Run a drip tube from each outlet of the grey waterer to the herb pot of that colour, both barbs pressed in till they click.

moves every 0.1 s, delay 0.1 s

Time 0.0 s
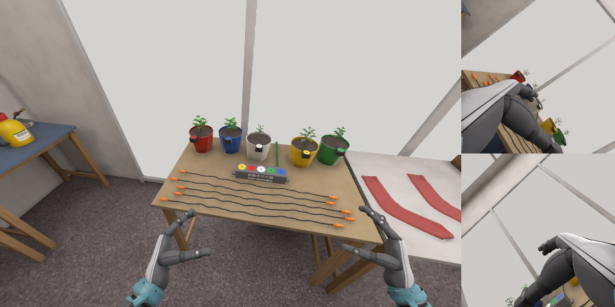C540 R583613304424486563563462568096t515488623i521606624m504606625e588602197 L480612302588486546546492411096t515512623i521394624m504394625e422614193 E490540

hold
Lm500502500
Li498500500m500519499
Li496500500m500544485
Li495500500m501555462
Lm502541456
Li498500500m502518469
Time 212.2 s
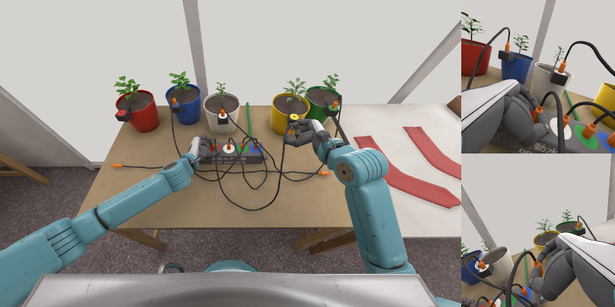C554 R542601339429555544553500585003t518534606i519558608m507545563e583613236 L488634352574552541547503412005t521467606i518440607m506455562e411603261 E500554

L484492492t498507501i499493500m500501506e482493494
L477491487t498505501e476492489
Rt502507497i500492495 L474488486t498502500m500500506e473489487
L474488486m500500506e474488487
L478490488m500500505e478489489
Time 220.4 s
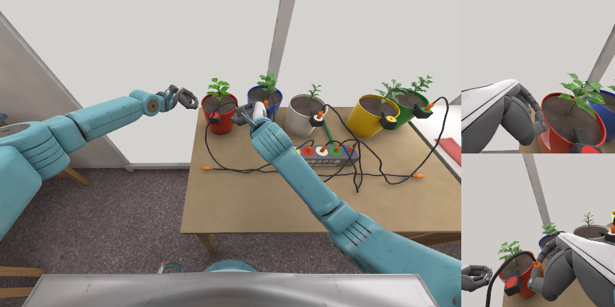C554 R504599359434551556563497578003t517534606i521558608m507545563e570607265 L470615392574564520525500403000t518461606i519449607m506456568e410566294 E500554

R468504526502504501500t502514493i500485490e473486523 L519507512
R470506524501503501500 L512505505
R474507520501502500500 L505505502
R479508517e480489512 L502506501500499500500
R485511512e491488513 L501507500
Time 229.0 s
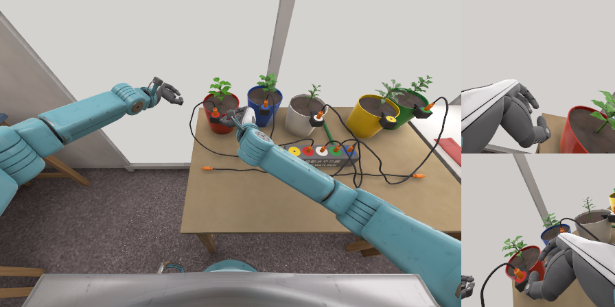C554 R499604362432541560568506573016t517526606i517569608m507544574e574599276 L453609392569564533543500410010t518471606i518436608m507456574e401565289 E500554

R504499488499499497500t500502500i500498500m499500500 L477498478499501503500
R506498483498498494500t500503499i501496499 L468497468498502507500
R508497479497496489500t501510496i502490496m500500498 L460496460497503513500
R509496477496494485500t500499500i500499500m500500501e517491505 L456495456495503518500
R510496477495493482500t501505498i501495498m500500499 L453495455494504521500
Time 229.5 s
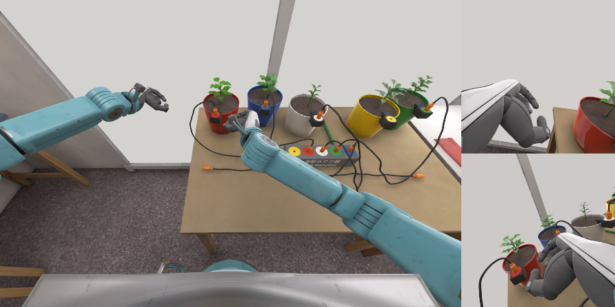C554 R502604354434549557566502575006t518532605i518562606m506543573e578599274 L440608379563572530541502409010t518471606i518436608m507456574e387561279 E500554

R511497477494493482500t500495503i499505503m500500502 L453496454493505522500
R512497477494494482500m500500501 L452497454493505522500
R512497477494494482500 L452497454493504522500
R514497479494493481500e510487509 L452497455493504522500
R515498480494493481500e510486509 L452497455493505522500
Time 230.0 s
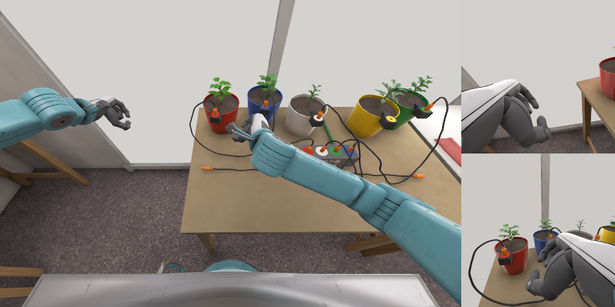C554 R508603343446571545556490582008t518530606i518564608m506543574e585594278 L416607357535592519534507406010t518471606i518436608m507456574e372550259 E500554

R517499482494494482500e510487508 L452498455493505523500
R517499483494494482500 L453499455494504522500
R519499485495493482500 L453499456494504522500
R520500486494493482500 L452499456493504522500
R522501489494494482500 L452499455493504522500
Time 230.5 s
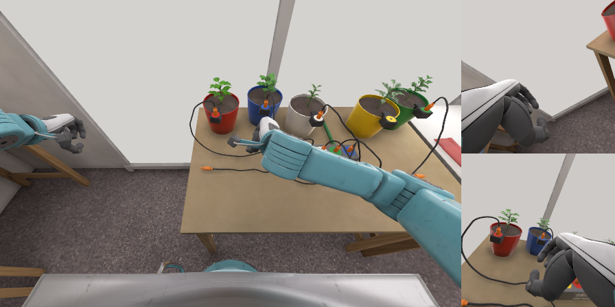C554 R518602331472591530539482590010t518529607i518564608m506543574e591587282 L386606330492599507522508403010t518471606i518436608m507456574e366543238 E500554

R523502492494494482500 L452500455493504522500
R524503496494494482500 L452500456494504522500e503490462
R523503499495493482500e511484505 L454500457494504521500
R520503501495494483500 L461500463494503520500
R516502502495495485500 L469501471495503518500
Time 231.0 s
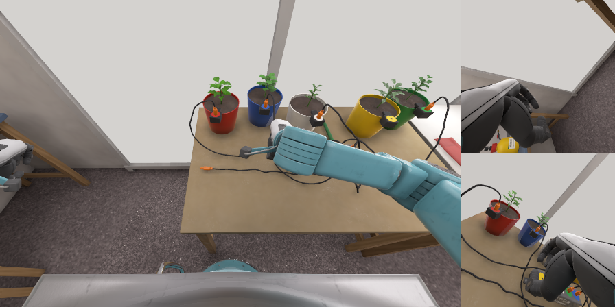C554 R532604327500598519522481596010t518529607i518564608m506543574e596580284 L359605306454589498512504401010t518471606i518436608m507456574e366536217 E500554

R510503502496496489500 L479502481496502513500
R506501502498497493500 L487501489497501508500
L494500495499501504500
R501500500500500499500
hold
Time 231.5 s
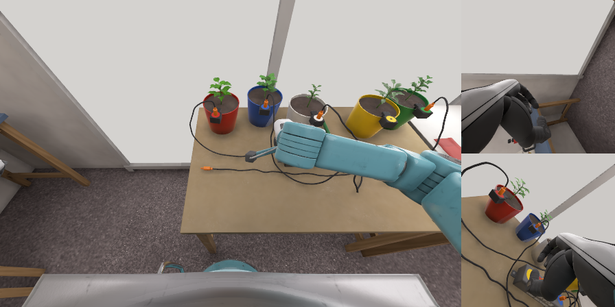C554 R537605328517598514512484598010t518529607i518564608m506543574e597577285 L348605297436577495509500400010t518471606i518436608m507456574e368533211 E500554

hold
L500500500 B500499500
B500495499
B501488498
B501479496
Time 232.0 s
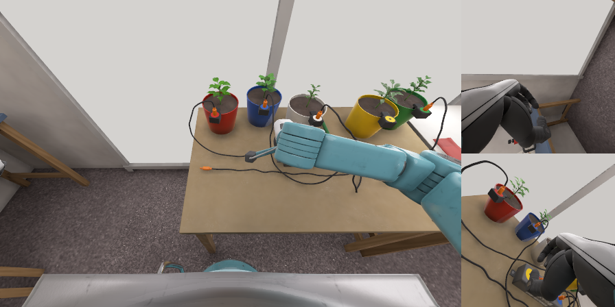C554 R538605328517597514512483598010t518529607i518564608m506543574e597577286 L349605296436577495508500400010t518471606i518436608m507456574e368533211 E500554

B501471495
B502463493
B502456492
B502450491
B502444490
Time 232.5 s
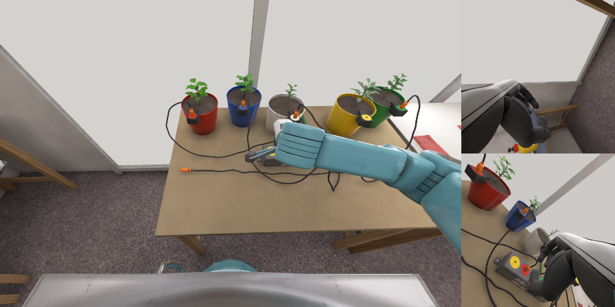C554 R538605328517597514512483598010t518529607i518564608m506543574e594577286 L348605296436577495508500400010t518471606i518436608m507456574e365533211 E500554

B503439489
B503436488
B502434488
B502432488
B503432488
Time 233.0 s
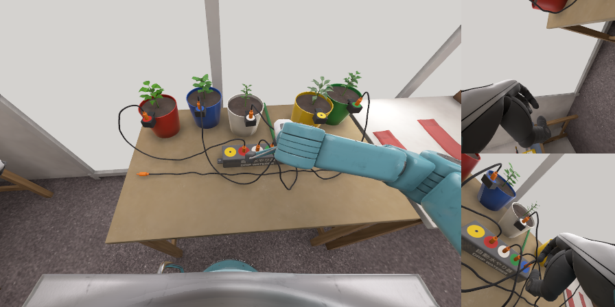C554 R538605328517597514512483598010t518529607i518564608m506543574e593577286 L348605296436577495508500400010t518471606i518436608m507456574e364533210 E500554

B503433488
B503434488
B502437488
B502441489
B502445490
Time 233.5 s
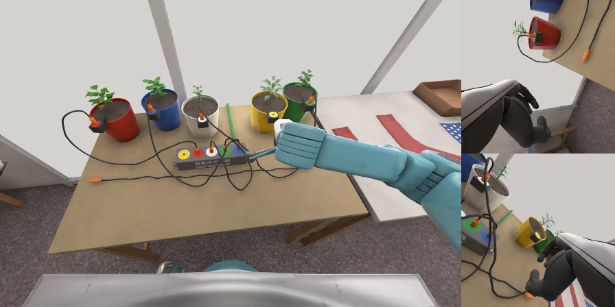C554 R537605328517598514512483598010t518529607i518564608m506543574e593577286 L348605296436577495508500400010t518471606i518436608m507456574e364533211 E500554

B502451491
B502458492
B502465494
B501472495
B501481496
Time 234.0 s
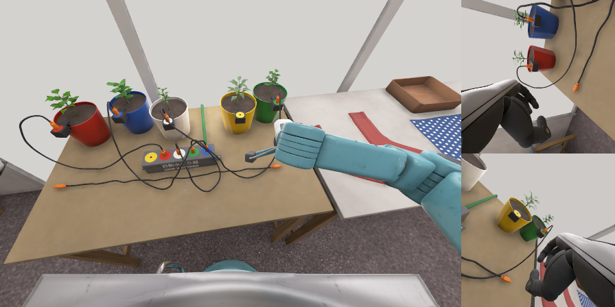C554 R537605328517598514512483598010t518529607i518564608m506543574e597577286 L348604296436577495508500400010t518471606i518436608m507456574e367533211 E500554

B501490498
hold
hold
hold
hold
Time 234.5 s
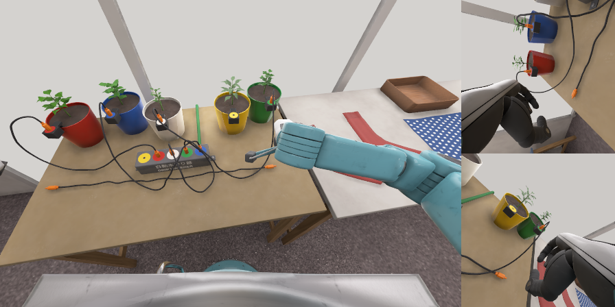C554 R538605328517597514512483598010t518529607i518564608m506543574e598577286 L348605296436577495508500400010t518471606i518436608m507456574e368533211 E500554

hold
hold
R501506499499499497500 L498505504
R503514498498497493500 L495512509
R505527498496495487500 L491524517
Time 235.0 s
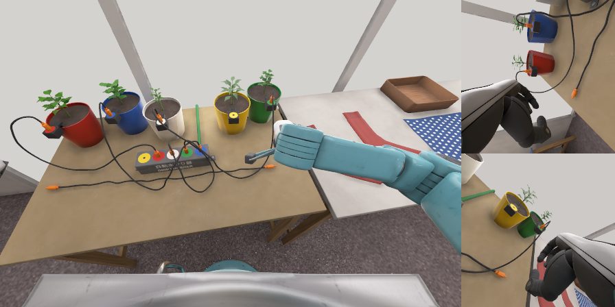C554 R538606327520597514511484598010t518529607i518564608m506543574e597577286 L348606298436577495508500400010t518471606i518436608m507456574e367533212 E500554

R506538498495493482500 L487535524
R505549500494492479500 L485545529
R504554502494491479500e485510502 L486551531
R503549505494492480500e482508504 L490547526
R500539506495493483500e480507505 L494538519500500500500
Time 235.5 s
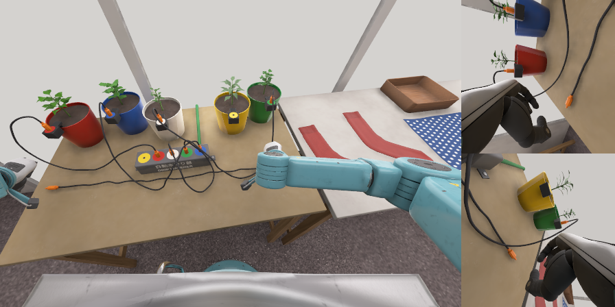C554 R542629327550586509493493600010t518529607i518564608m506543574e592581286 L341628311436577495508500400010t518471606i518436608m507456574e365543231 E500554

R499526505496494488500 L496526511
R499515504498496492500 L498517506
R499506502
L501502501
R500500500 L500500500
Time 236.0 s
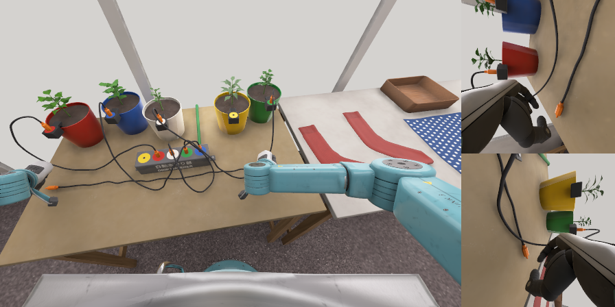C554 R542639329564576509486500599010t518529607i518564608m506543574e585584287 L340638315436577494508500400010t518471606i518436608m507456574e367549242 E500554

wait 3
R499500500 L499499500
hold
L499499500
hold
hold
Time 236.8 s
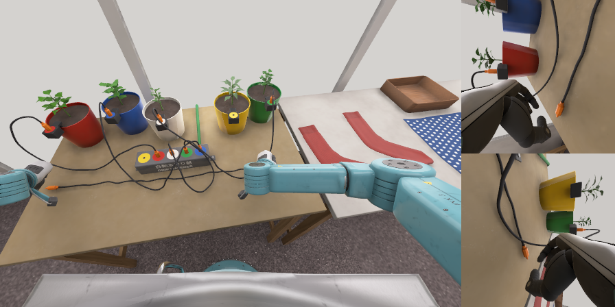C554 R542639329564577509486500599010t518529607i518564608m506543574e585584287 L339638315436577495508500400010t518471606i518436608m507456574e367549242 E500554

hold
R499508502500501500500
R499515504500503500500
R499518507
R499515511 L500501500
R498510514 L500506501500498500500
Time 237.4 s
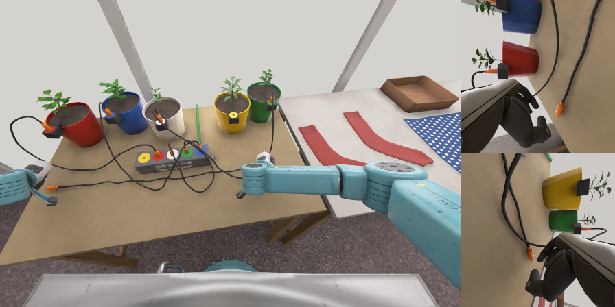C554 R542643331564577508488500599010t518529607i518564608m506543574e582586287 L339638316436577495508500400010t518471606i518436608m507456574e367549241 E500554

R497505515 L499512503
R497502515 L499521504500498500500
R498502513 L500526503500498500500
R499505508 L501522501
R500508503 L500515500
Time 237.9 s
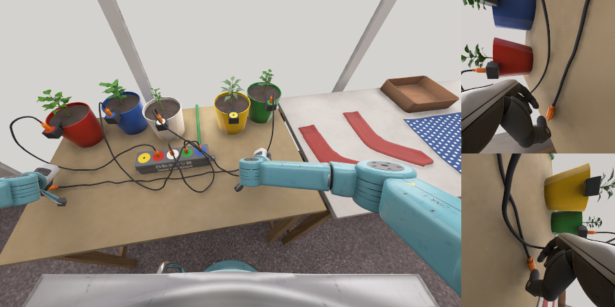C554 R540647338564577508488500599010t518529607i518564608m506543574e578586288 L339646317436577492512500401010t518471606i518436608m507456574e368554247 E500554

R500509500500500500500 L500510500
R500509499 L500507500
R500507499 L500505500
R500505499 L500503500
hold
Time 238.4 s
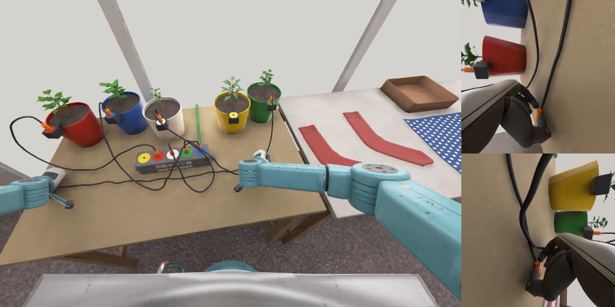C554 R540651339564576507489500599010t518529607i518564608m506543574e576587287 L339651317436577492512500401010t518471606i518436608m507456574e370557249 E500554

hold
Rt500503500i500497500 Lt500497500i500503500
Rt500505500i500495500 Lt500495500i501505500
hold
Ri501495500 Li501505500
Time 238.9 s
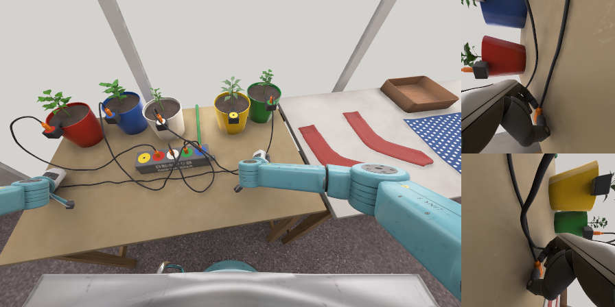C554 R540651339564577508489499599006t517532606i518562608m506543574e576588287 L339651317436577492512500401005t518468607i518439608m507456574e370558250 E500554

Rt501499500i501495500 Lt500502500i499500500
Rt501500499i501497499 L500501500t500497497i500505497m500500499
Rt501507496i501491496m500500497 Lt501490494i502510494m500500497
Rt502514493i503486492 Lt502486492i503513492
Rt502515493i503485492m500500497 Lt501491496i502509495m500500497
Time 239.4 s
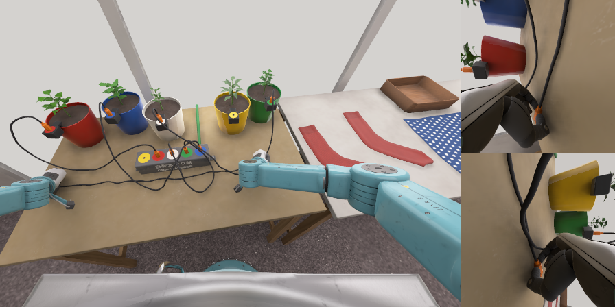C554 R540651339564577508489499599003t518533606i518559607m506543573e576588287 L339651317436577492512500401003t518467605i519441607m507456572e370558250 E500554

Rm500500497 Lt501492497i500509496m500500497
Rt502514493m500500497 Lt501491497i499510495m500500497
Rt502515492m500500497 Lt502489495i501512494m500500497
Rm500500497 Lt501488494i502513493m500500497
Lt501486493i502514492m500500497
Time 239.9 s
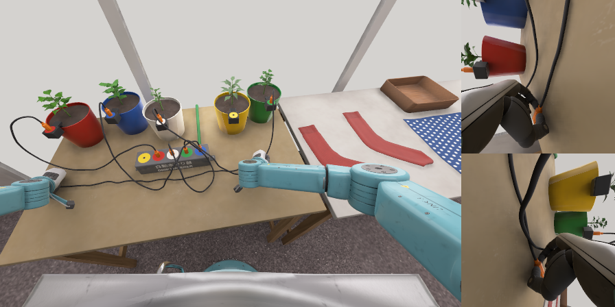C554 R540651339564577508488499599002t518535606i518559608m506543568e576588287 L339651317436577493512500401002t518466606i519441608m507456568e370558250 E500554

Ri503485491m500500497 Lm500500497
Lt502485493i502515491m500500497
Lm500499498
Rm500501498 Lt502487494i502514493
Lt501489495i502512494m500499499
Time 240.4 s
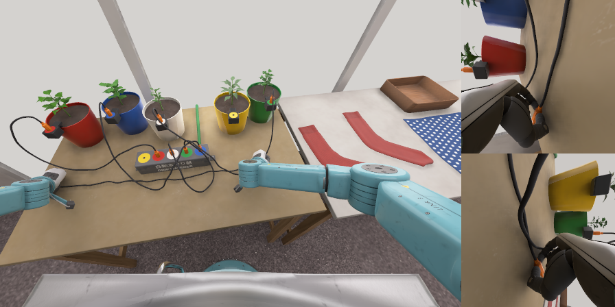C554 R540651339564577508488499599002t518535606i519559608m506544565e576588287 L339651317436577492512500401002t518466606i518442608m507455563e370558250 E500554

Lt502488494i502513493
Lt502486493i500515491
Li501515490
L502504500499500500500t503486493
hold
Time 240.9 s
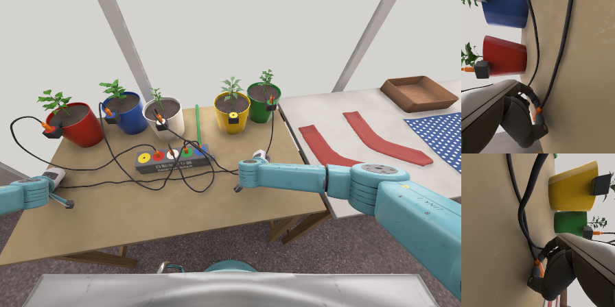C554 R540651339564577508488499599002t518535606i519559608m506545563e576588287 L339651317436577493512501401002t517466606i522442608m507455562e370557250 E500554

hold
hold
R501499499e501496502 L499498499
R501496497 L500494497
R502491492t501513493i502486492m500501499 L502488490t503487494i501513492
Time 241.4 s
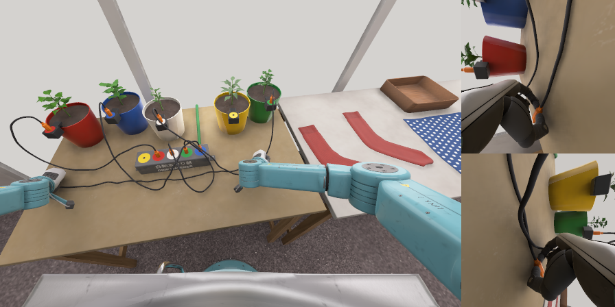C554 R540651339564577508488500599002t518535606i519559608m506545563e577587287 L339651316436577492512500401002t517466606i520442608m507455562e370557249 E500554

R503489484t500509496i501490495 L504486481t503491496i500510494
R503490475t500506497i501492496 L505489469t502494498i501507496
R504495467 L507494459
R505498463 L508498455t500493497i501508496
R506500463t501509496i502491495e511505492 L508500454t500491496i501509495
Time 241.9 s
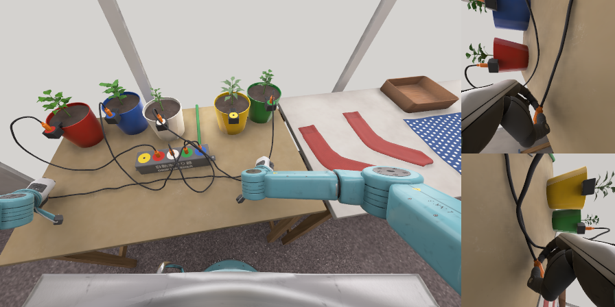C554 R542647327564577508488500599003t518534606i518559608m506545562e582588285 L342646302436576492512500401003t519467606i519442608m507455562e367551239 E500554

R506501463t501510495i502489494 L507501454t500492496
R506500465t501512494i502488493 L507501456i501508496
R504499473t501511495i502489494 L506499466t500493497i501507496
R502498481t500507497i501492496 L505497478
R501498486 L505497484
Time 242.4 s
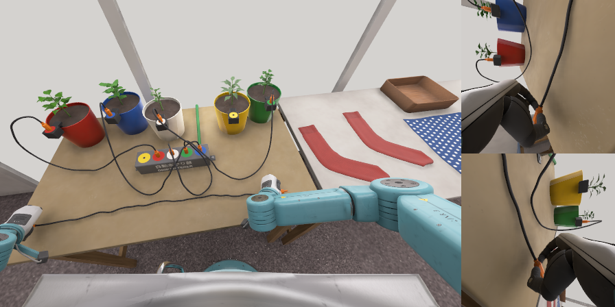C554 R544646310564577508488499599003t518534606i518559608m506545562e587591280 L346645280436576492512500401003t519467606i518442608m507455562e365543229 E500554

R495498487499499501500e501513485 L505497485
R495497487e502534456 L505497484
R499490486500501501500e501537446 L511490484501499498500e501491486
R497481486502502503500t501508497i502491496e496531450 L520479486503497495500e502484478
R489473494504503510500t501509496i502490495e490523461 L526472497507494490500
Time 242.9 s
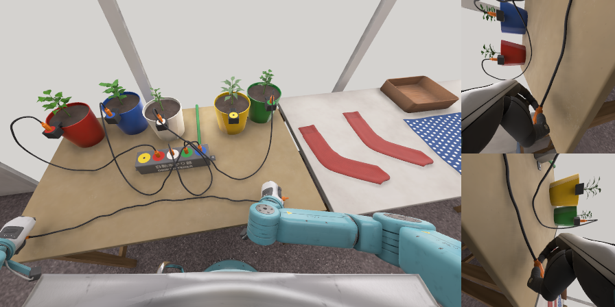C554 R543643302562578507489500599003t518534606i518559608m506545562e588602265 L350641272438578492513501401003t519467606i518442608m507455562e365540225 E500554

R485472505505505518500t501511495i502489494e488517471 L527472512512492485500i502508495
R483472515505507522500t501510495i502490494e487512481 L527474524515490481500
R483474519506507523500t501508496i502492495e488507491 L526478528515489479500
R483475521506506523500t500507497i501492496 L526481529515489479500i501507496
R483477521506506524500 L528483529515489480500t500492497i501509495
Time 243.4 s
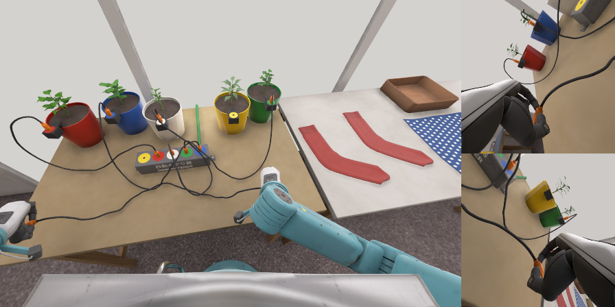C554 R534629307532594510501489599003t518534606i519558608m506545562e582610252 L365628281465594504533516407003t519467606i519442608m507455562e367532214 E500554

R482477522506507524500 L529485529515489480500t500490496i501510494
R482477521506507524500 L531487528515490480500t500489495i502512493
R482478521506506523500t501508496i502492495 L532491527515490480500t501487494i503513492
R482479520506506523500t501510495i502490494 L534494525515489480500t501486493i503514491
R482479520506506524500t501511495i502489494e490502501 L535497525515489479500t501485492i503515490
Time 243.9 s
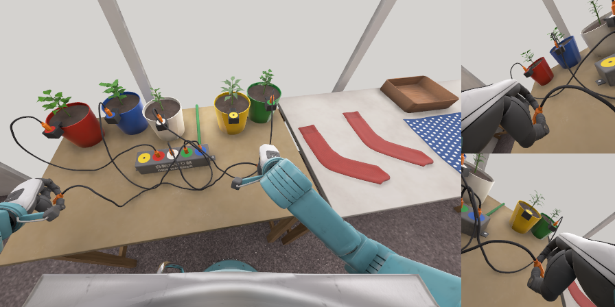C554 R523617319491598518519484597003t518534606i518558608m506545562e576611252 L383622297498596527558523422003t518466606i518442608m507455562e366535216 E500554

R482480520506507524500t501510496i502490495e494500504 L535500525515489479500
R481481521506507524500t501511495i502489494e497498507 L534503527515489480500t501489495i502511493
R479482521506506523500t501507497i502492496e498497507 L533505528515489480500t501492497i501510494
R483487517505505519500e498498504 L526506523513491483500t501494498i500508495
R490493510503504513500e499500501 L516504514508494489500
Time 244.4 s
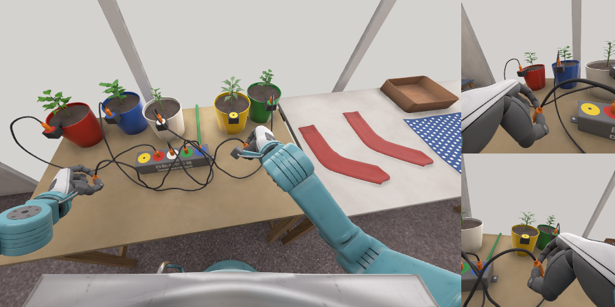C554 R511606330454583531537486592003t518534606i519558608m506545562e573611255 L402622312523581554579516441002t518466606i520442608m507455562e365545232 E500554

R494496506502502508500e501500500 L509503508505496493500
R495497505502502507500e499501499 L507503506504497494500
R495497505502502507500 L507503507504497495500
R495497505502502507500 L508503508504497495500e502510508
R495497505502502506500e501499501 L507503508504497494500e502514501
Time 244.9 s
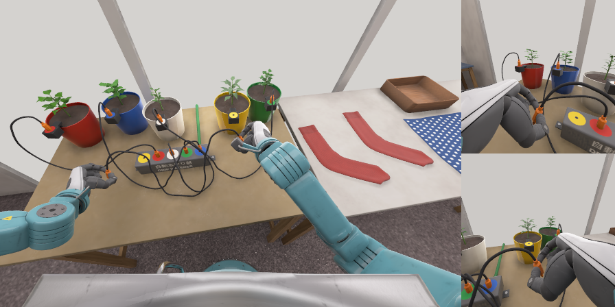C554 R507604334443574536543489590003t518534606i519558608m506545562e572611255 L408623317529572563585511448003t518467607i519442608m507455562e367550241 E500554

R495498504502502506500e504498503 L507503506504497494500e502518496
R496499504502501506500e504499502 L505502505505497495500e503519492
R496499504501501507500e502500500 L505502505505497495500e503519490
R496498503501502507500 L504503505504497495500e503519489
R497498503502502506500 L504502505504497494500e504519489
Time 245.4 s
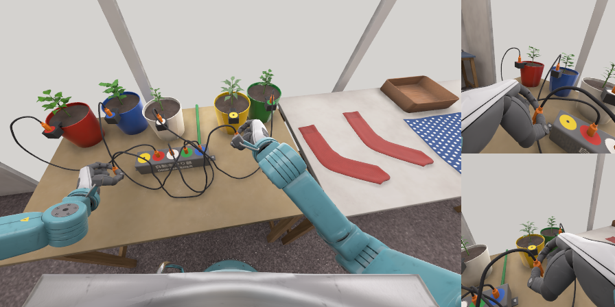C554 R505602337436566540547492588003t518534606i519558608m506545562e573611255 L411624321533564570588506454003t518467607i519442608m507455562e368559239 E500554

R497499503502502506500e501500498 L504502504504497494500e505519489
R497499503501502506500 L504502504504497495500e506519490
R496499504501502506500e503499501 L505502505504497495500e507520490
R496499503501501506500e504499502 L504503504504497495500e507518491
Le504510494
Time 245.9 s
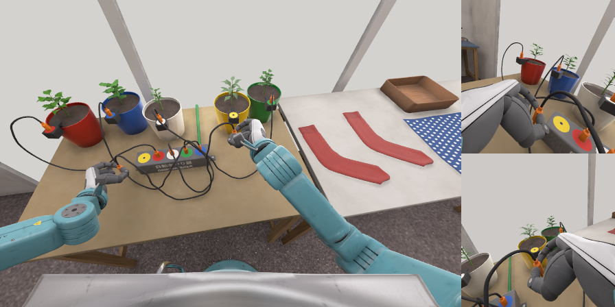C554 R502602339431557544551495586003t518534606i519558608m506545562e573611255 L413625323534555576591500459003t518467607i519442608m507455562e371570234 E500554

hold
hold
L500500501
hold
L500500500
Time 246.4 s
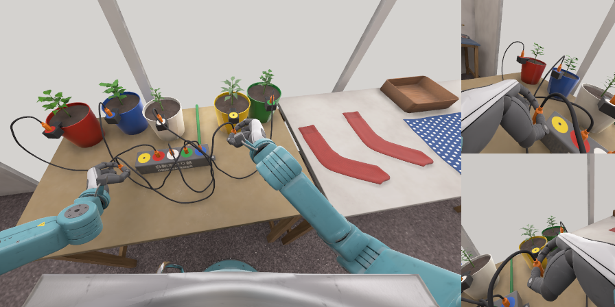C554 R502601339430556544551496586003t518534606i519558608m506545562e573611255 L414626324535554577591499460003t518467607i519442608m507455562e372572233 E500554

hold
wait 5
Le502505495
Le505511487
Le509517481
Le512520477
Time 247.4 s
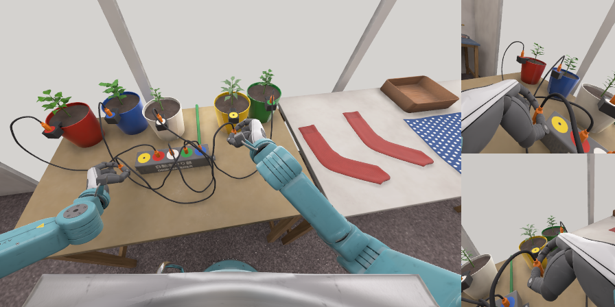C554 R502601339430556544551496586003t518534606i519558608m506545562e573611255 L414626324535554577591499460003t518467607i519442608m507455562e373574230 E500554

L500500500e515523475
Le519525475
Le523526475
Le526526475
Le529526477
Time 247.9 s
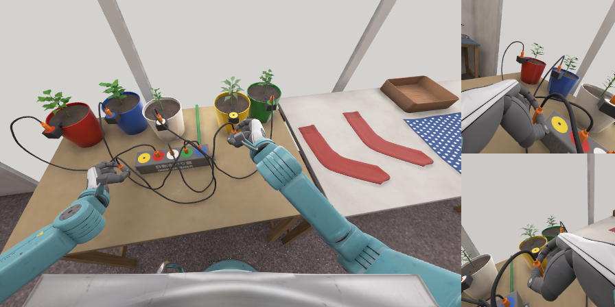C554 R502601339430556544551496586003t518534606i519558608m506545562e573611255 L414626324535554577591499459003t518467607i519442608m507455562e382586217 E500554

Rt502507497 Le532526479
L500500500e534525482
Le536523485
Le529517490
hold
